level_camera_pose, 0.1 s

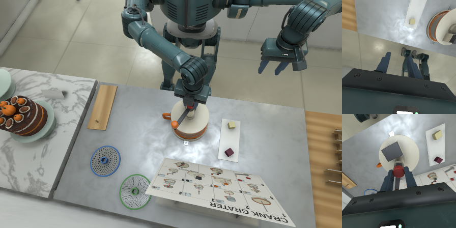R 32 626 305, -2 100 0, 94 1 -33, 29. L 304 537 383, 1 100 0, -99 1 17, 44. Base. Camera 1648, -6 92 39, 100 7 0
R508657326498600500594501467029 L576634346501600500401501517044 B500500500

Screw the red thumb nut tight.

R508657326499600499569500427000
